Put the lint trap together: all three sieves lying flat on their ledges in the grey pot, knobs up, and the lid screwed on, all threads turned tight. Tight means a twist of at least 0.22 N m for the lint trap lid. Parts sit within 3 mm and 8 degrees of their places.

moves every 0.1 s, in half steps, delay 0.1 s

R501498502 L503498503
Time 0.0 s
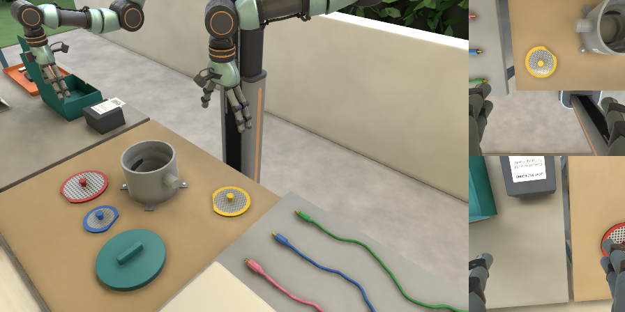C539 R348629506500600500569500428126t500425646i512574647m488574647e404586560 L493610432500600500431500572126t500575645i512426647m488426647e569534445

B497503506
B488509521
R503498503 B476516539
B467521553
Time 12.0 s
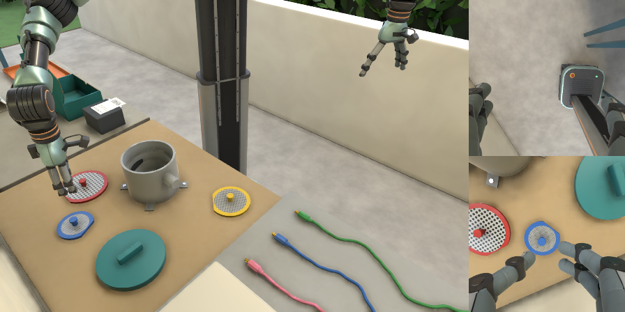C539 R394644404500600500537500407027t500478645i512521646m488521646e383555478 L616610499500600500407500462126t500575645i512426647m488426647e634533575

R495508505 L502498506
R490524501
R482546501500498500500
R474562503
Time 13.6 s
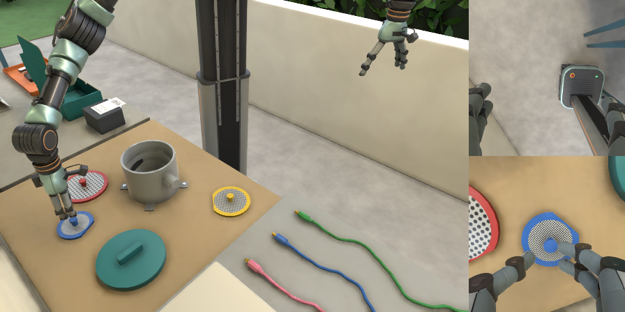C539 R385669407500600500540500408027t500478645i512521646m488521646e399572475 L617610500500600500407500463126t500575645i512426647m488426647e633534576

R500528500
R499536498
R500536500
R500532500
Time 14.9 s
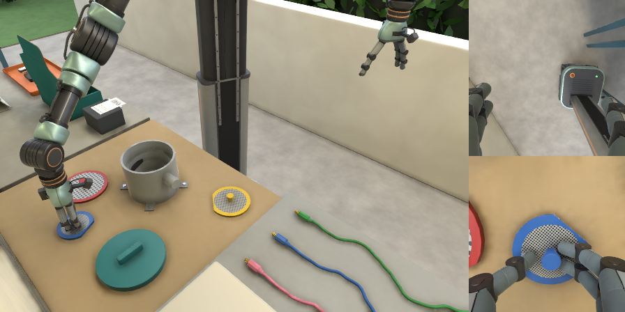C539 R385681406500600500540500408024t500479645i512520646m488520646e408576467 L617610500500600500407500463126t500575645i512426647m488426647e633534576

Rt500505500i500496500m500496500
Rt500505500i500496500m500496500
Rt500505500i500496500m500496500
Rt500505500i500496500m500496500
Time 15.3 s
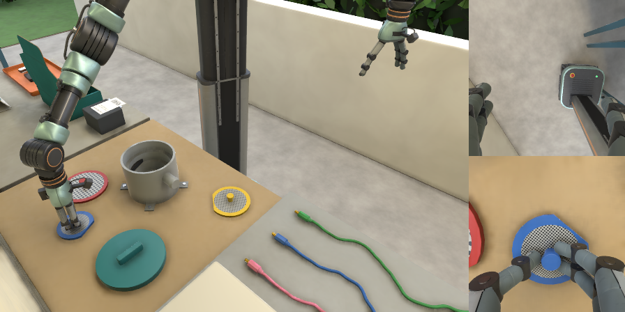C539 R385681406500600500540500408013t500486645i512515646m488516646e408576467 L617610500500600500407500462126t500575645i512426647m488426647e633534576

Rt500501500i500496500m500496500
Rt500502499i500499500m500499500
Rt500507497i500496498m500496498
Rt500512495i500493497m500493497
Rt500513494i500491496m500491496
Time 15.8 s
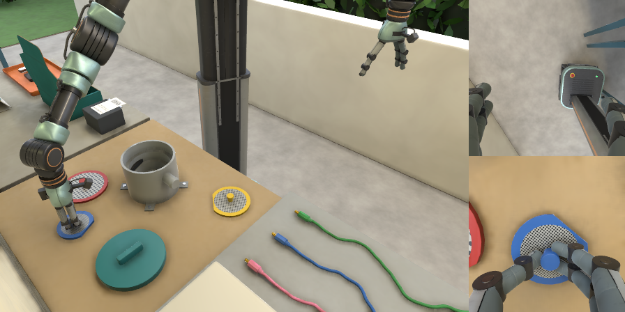C539 R385681406500600500540500408008t500488645i512513646m488513646e408576467 L617610500500600500407500462126t500575645i512426647m488426647e633534576

Rm500491497
R498492501i500491497
R500482500500502500500t500510496m500491497
R501466502500508500500
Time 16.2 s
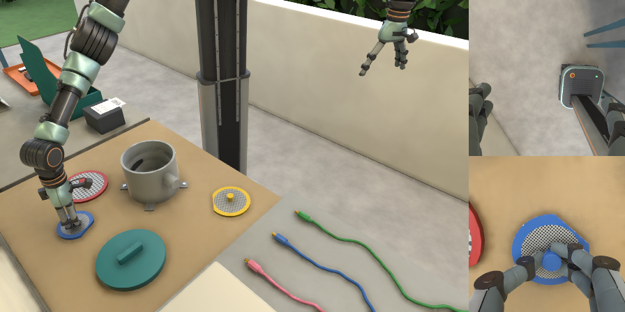C539 R385680406500600500539500408006t500490644i512513646m488513646e407576468 L617610500500600500407500462126t500575645i512426647m488426647e633534576

R505454505500516500500
R512440507498528501500
R522432511500540500500
R533428516499552498500
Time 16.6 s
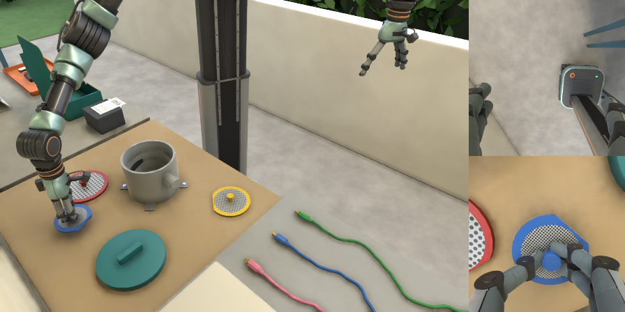C539 R386670407499600499525500403006t500490645i512512646m488513646e397572477 L617610500500600500407500463126t500575645i512426647m488426647e633534576

R544428517499560498500
R552426523499564498500
R559424527499568498500
R563432532499570498500
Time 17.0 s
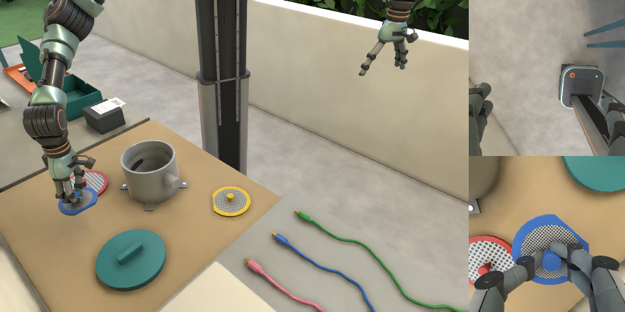C539 R396655411499600499483499401006t500490645i512512646m488513646e385560483 L617610500500600500407500463126t500575645i512426647m488426647e633534576

R569440539501572498500
R574458550501574498500
R579472559502576499500
R579484567500578500500
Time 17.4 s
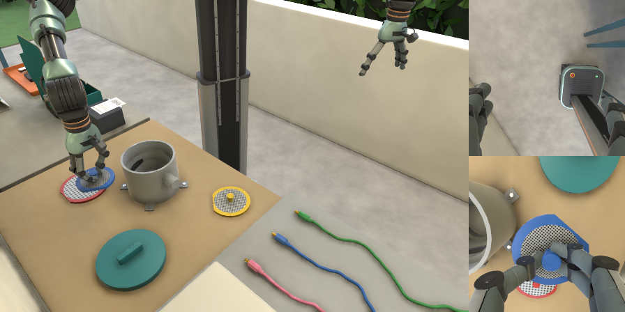C539 R410644419500600500437499422006t500490645i512512646m488513646e379550484 L617610500500600500407500463126t500575645i512426647m488426647e633534576

R581492575499580498500
R577500582499580498500
R572502588500580500500
R561506578500572500500
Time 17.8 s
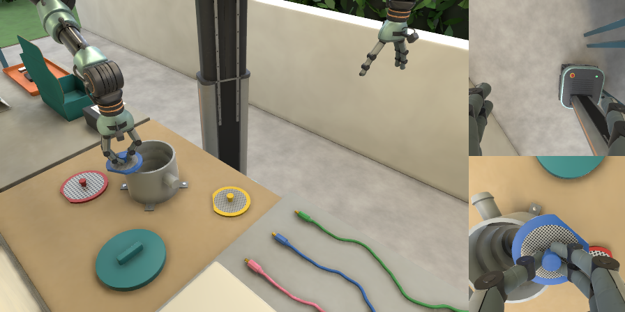C539 R427643435500600499405499468006t500490645i512512646m488513646e380555493 L617610500500600500407500462126t500575645i512426647m488426647e633534576

R544512562499556498500
R525516539501534498500
R511514518502516499500
R503508503
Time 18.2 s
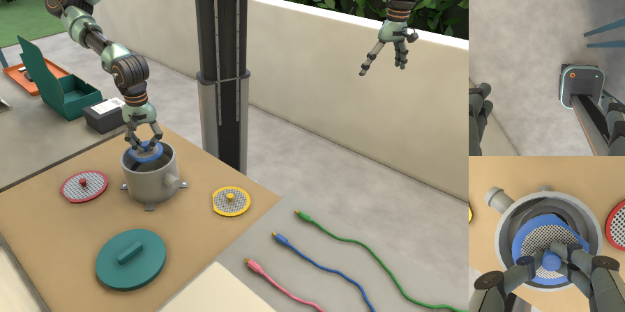C539 R435646446500600500400500502006t500490645i512512646m488513646e385564502 L617610500500600500407500463126t500575645i512426647m488426647e633534576

R498504501
hold
hold
R499500502
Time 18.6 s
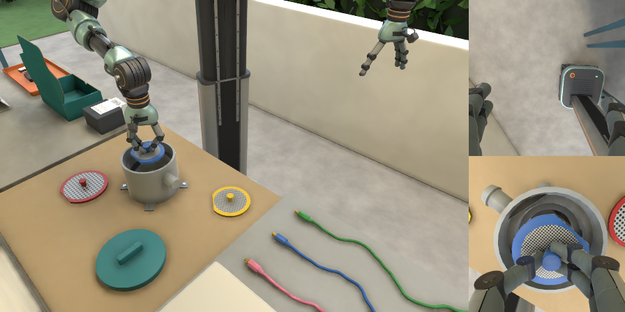C539 R435647446500600500400500503006t500490645i512512646m488513646e386565503 L617610500500600500407500462126t500575645i512426647m488426647e633534576

R499506502
R498514501500498500500
R498530501
R500544500500496500500
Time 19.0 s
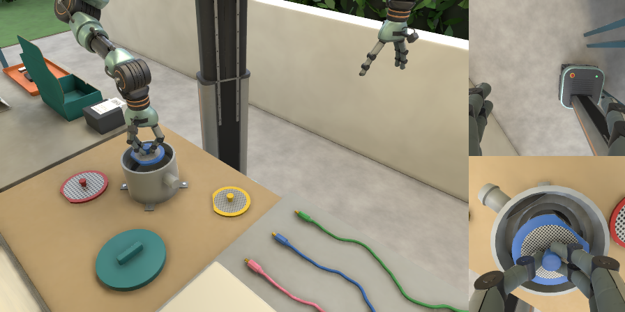C539 R435650446500600500400500502006t500490645i512512646m488513646e388568505 L617610500500600500407500462126t500575645i512426647m488426647e633534576

R500556500
R498562501
R499556502
R501546502
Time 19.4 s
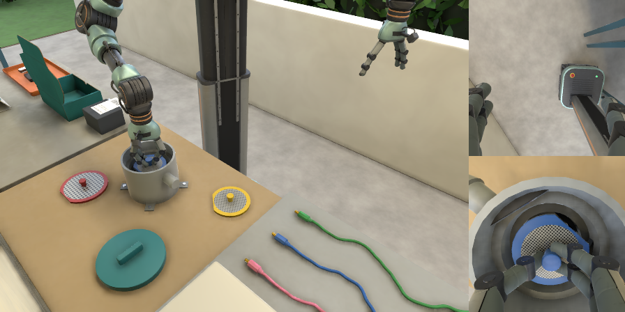C539 R435663446500600500400500500006t500490645i512512646m488513646e398577510 L617610500500600500407500462126t500575645i512426647m488426647e633534576

R500534500
R498530501
R498526501
R499522502
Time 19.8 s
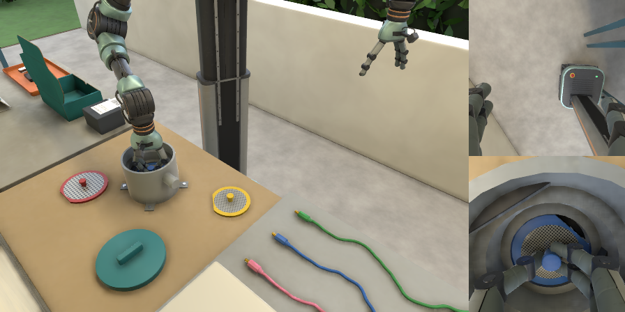C539 R435670445500600500400500500006t500490645i512512646m488513646e403581512 L617610500500600500407500463126t500575645i512426647m488426647e633534576

R499518502
R498516501
R500512500
R498508501
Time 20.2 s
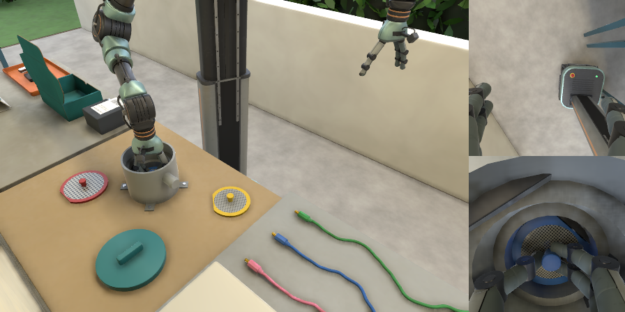C539 R435673446500600500400500500006t500490645i512512646m488513646e406583512 L617610500500600500407500463126t500575645i512426647m488426647e633534576

R498502501
hold
Rt500509496i500491496m500490496
hold
R498500501
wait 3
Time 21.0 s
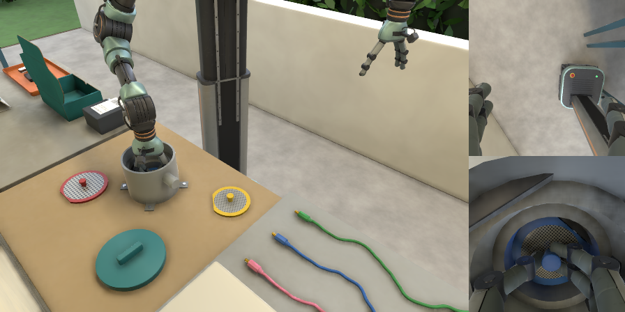C539 R435673445500600500400500500008t500488645i512514646m488514646e406583512 L617610500500600500407500463126t500575645i512426647m488426647e633534576

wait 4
Ri500492497
Rt500504499i500496499m500496499
Rt500499500i500501500m500501500
Rt500498500i500502500m500502500
Rt500497500i500503500m500503500
Rt500496500i500504500m500504500
Rt500490500i500508500m500508500
Rt500488500i500509500m500509500
Rt500489501i500509501m500509501
Rt500490501i500507501m500507501
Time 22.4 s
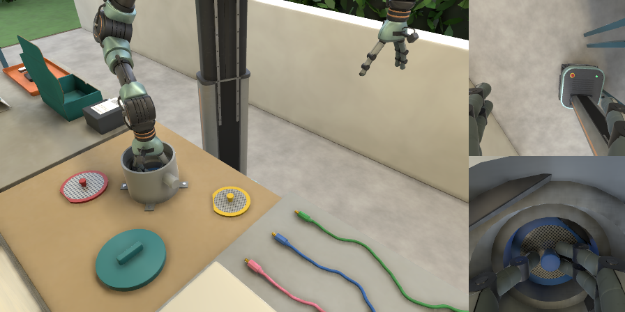C539 R435673445499600500400499500023t500481644i512521646m488521646e405583512 L617610500500600500407500463126t500575645i512426647m488426647e633534576

Rt500491501i500506501
R504498501t500499500i500501500m500500501
R504498501499500498500t500507498i500495499m500495499
R502486501t500512497i500490498m500490498
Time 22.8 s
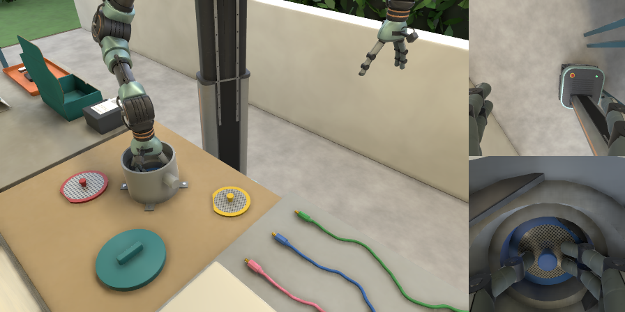C539 R435673446500600500400500500030t500477645i512524646m488524646e405582512 L616610500500600500407500463126t500575645i512426647m488426647e633534576

R498468501t500511497i500490498
R496440501i500493498m500493498
R494414502t500490503i500505502m500505502
R496398501t500488503i500506502m500506502
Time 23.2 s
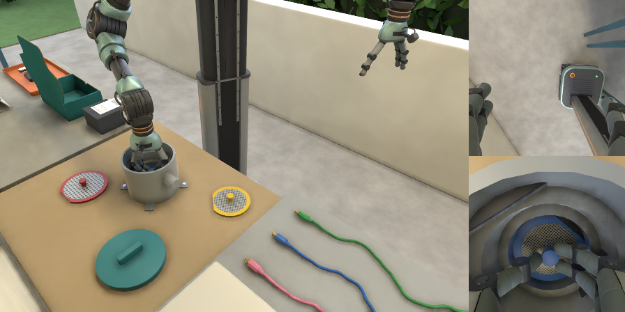C539 R435665445500600500400500500014t500486643i512517645m488517645e396576510 L617610500500600500407500462126t500575645i512426647m488426647e633534576

R498400501t500489503i500506502m500506502
R499422502t500497501i500502501m500502501
R501448502t500501500
R501472502i500499500m500499500
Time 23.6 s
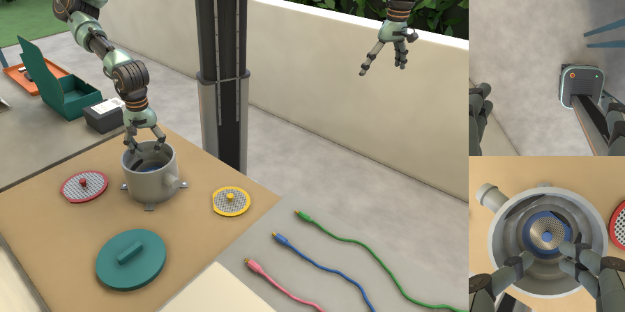C539 R434646446500600500400500500030t500475646i512522647m488522647e383561501 L617610500500600500407500462126t500575645i512426647m488426647e633534576

hold
hold
hold
R498498501
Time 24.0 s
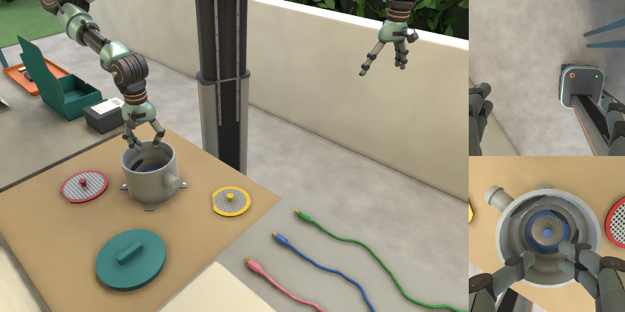C539 R435644446500600500400500500028t500477645i512522647m488522647e382559499 L617610500500600500407500462126t500575645i512426647m488426647e633534576

B499501499
B491507494
B479516486
B467525479
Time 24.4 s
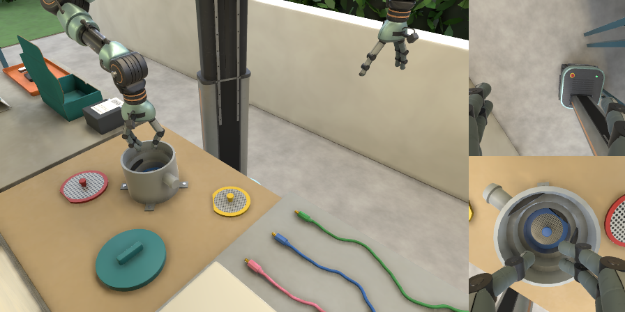C539 R434645449501600501400501502028t500477645i512522647m488522647e382559506 L617610500500600501407500464126t500575645i512426647m488426647e635534578

R503492518 B463529476
B464528477
B473521483
B488509492
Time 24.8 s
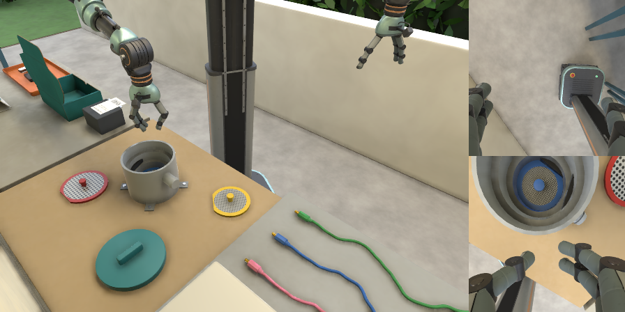C539 R434643475500600499400500508028t500477645i512522647m488522647e385559531 L620610515500600499405500470126t500575645i512426647m488426647e642534586

hold
hold
hold
hold
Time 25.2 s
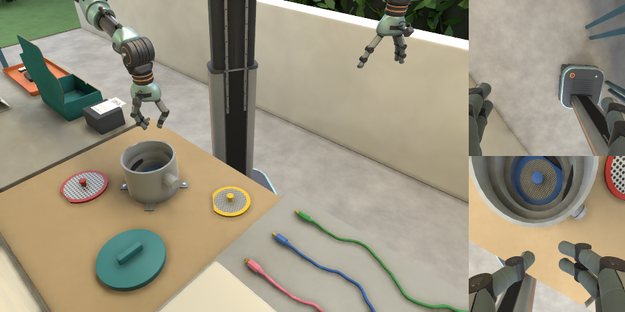C539 R433645472501600501400501509028t500477645i512522647m488522647e386559531 L619610510500600501404500470126t500575645i512426647m488426647e642534586

hold
hold
hold
hold
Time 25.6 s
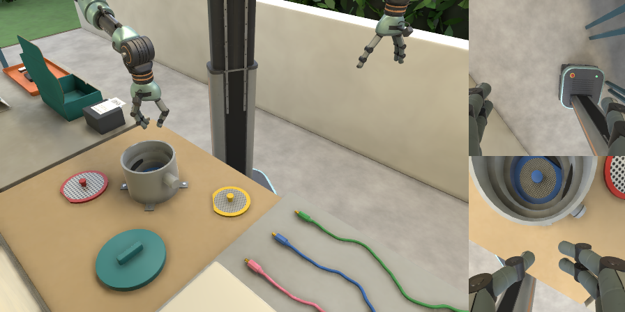C539 R434644474500600500400500509028t500477645i512522647m488522647e385559531 L620610513500600500404500471126t500575645i512426647m488426647e643534586

hold
hold
R505500496500494500500
R517498493500488500500
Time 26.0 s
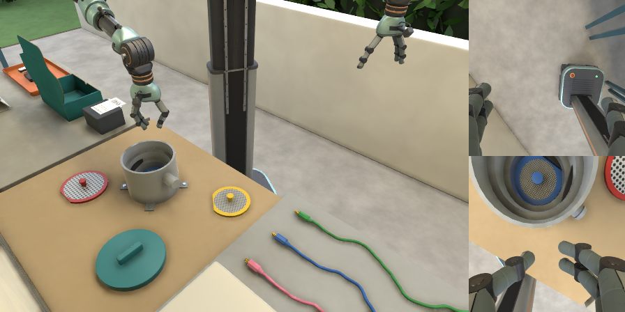C539 R434644473500600500400500507028t500477645i512522647m488522647e386560532 L619610512500600500404500470126t500575645i512426647m488426647e642534586

R532500481500476500500
R547502468498464501500
R562502456498452501500
R574504446500442500500
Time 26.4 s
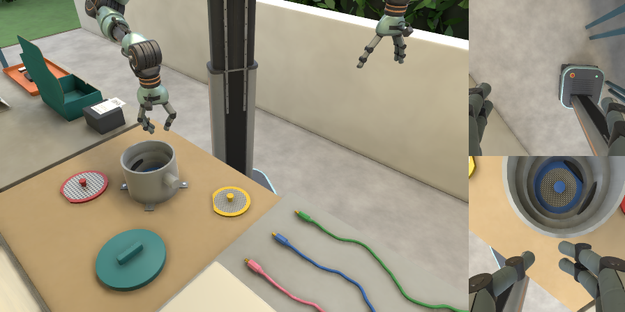C539 R443645467500600500401500483028t500477645i512522647m488522647e402578534 L620610512500600500404500470126t500575645i512426647m488426647e642534586

R584506437500434500500
R588508436500430500500
R592516435498424501500
R591526437498424501500
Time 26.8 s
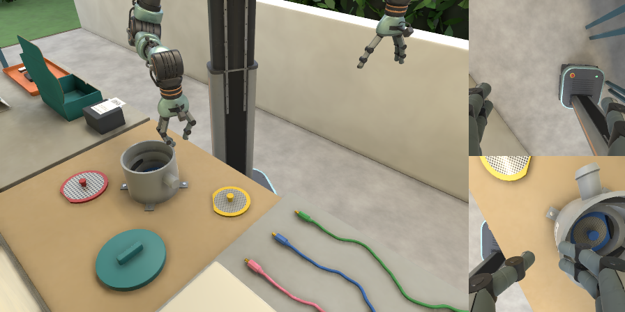C539 R461647453501600500421501439028t500477645i512522647m488522647e432594527 L620610512500600500404500470126t500575645i512426647m488426647e642534586

R591538437498424501500
R585546439498426501500
R581550442500424500500
R576548446500428500500
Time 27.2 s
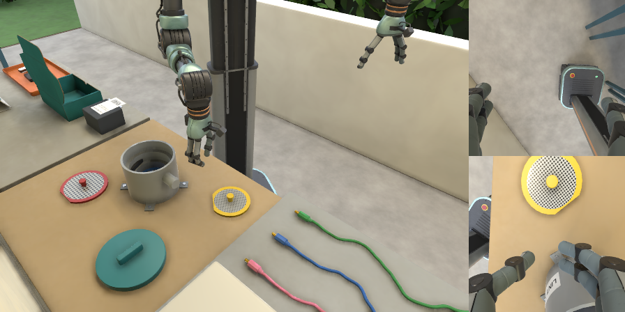C539 R480656440500600501464501407028t500477645i512522647m488522647e456596515 L620610512500600500404500470126t500575645i512426647m488426647e643534586

R571544449498436499500
R564544453498442499500
R549540466498454499500
R531536477500468500500
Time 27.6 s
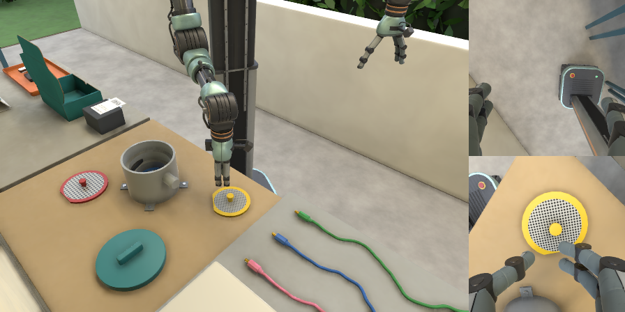C539 R493666430500600500505500400028t500477645i512522647m488522647e467592504 L620610512500600500404500470126t500575645i512426647m488426647e643534586

R516528489500484500500
R505518495498494499500
hold
R496502501500500500500
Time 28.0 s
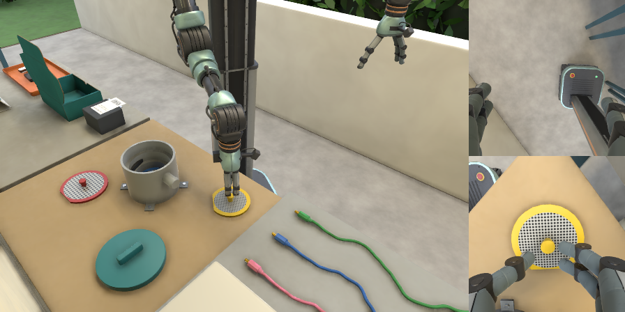C539 R496670428500600500513500401028t500477645i512522647m488522647e469590500 L620610512500600500404500470126t500575645i512426647m488426647e643534586

hold
hold
hold
hold
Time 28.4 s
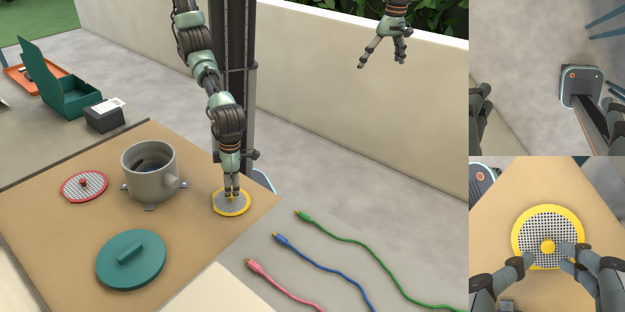C539 R496670428500600500513500401028t500477645i512522647m488522647e469590500 L620610512500600500404500470126t500575645i512426647m488426647e643534586

R497498503
hold
R496498501
hold
hold
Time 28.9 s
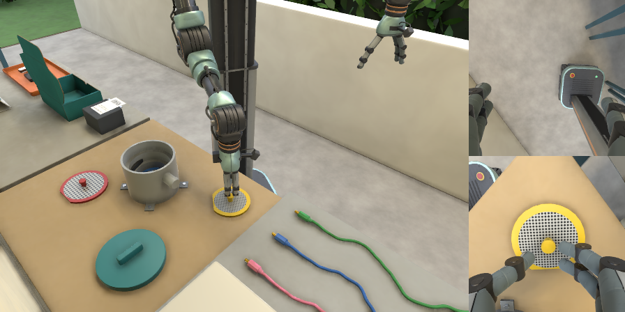C539 R495670428500600500513500401028t500477645i512522647m488522647e469590500 L620610512500600500404500470126t500575645i512426647m488426647e643534586

hold
R497506503
R497514505
R497526505
R497532503
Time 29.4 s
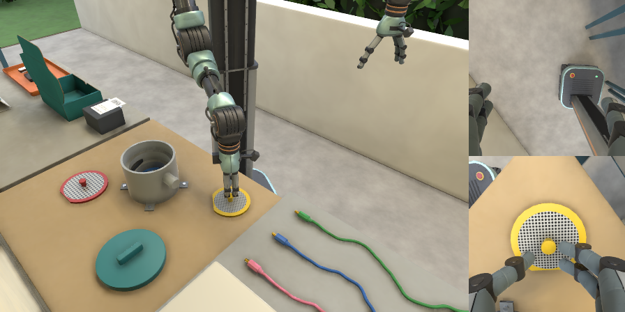C539 R495673428500600500513500401028t500477645i512522647m488522647e469590499 L620610512500600500404500470126t500575645i512426647m488426647e643534586

R499534502499500498500
R498528501
R499520502
R499512502
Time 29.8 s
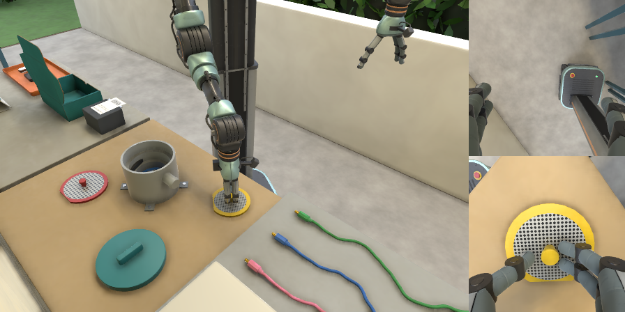C539 R495679428500600500513500401028t500477645i512522647m488522647e469589497 L620610512500600500404500470126t500575645i512426647m488426647e643534586

R499506502
hold
hold
Rt500504500i500495500m500495500
Rt500505500
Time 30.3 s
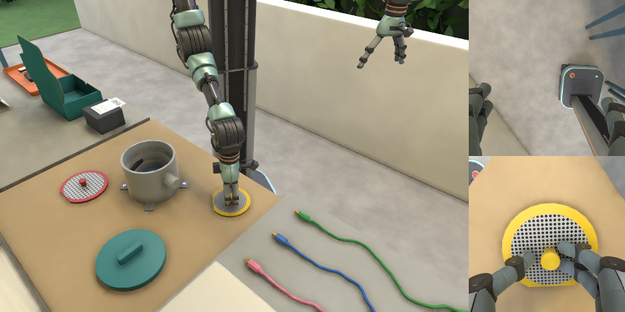C539 R495681428500600500513500401027t500477645i512521647m488521647e470589496 L620610512500600500404500470126t500575645i512426647m488426647e643534586

Rt500505500i500495500m500494500
Rt500505500i500494500m500494500
Rt500505500i500495500m500495500
Rt500505500i500494500m500495500
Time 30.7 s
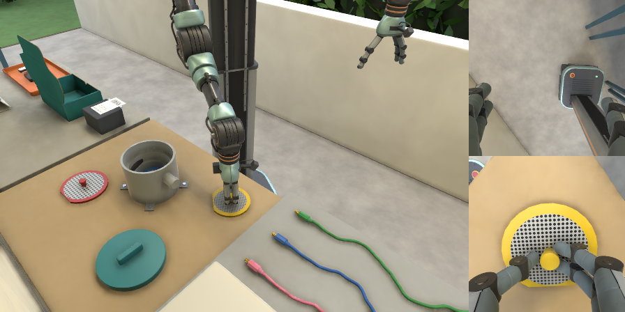C539 R495681428500600500513500401014t500483645i512515647m488515647e470589496 L620610512500600500404500470126t500575645i512426647m488426647e643534586

Rt500505500i500494500m500495500
Rt500499500i500499500m500494500
Rt500503499i500497499m500498499
Rt500508496i500494497m500495497
Rt500514494i500491496m500493496
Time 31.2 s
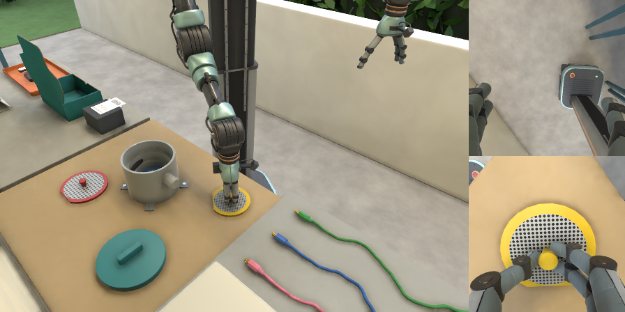C539 R495681429500600500513500401008t500486646i512512647m488511647e470589496 L620610512500600500404500470126t500575645i512426647m488426647e643534586

Rt500514494i500490496m500491496
R498496501
R498490501t500512495
R496478501
R494460502500502500500i500490496
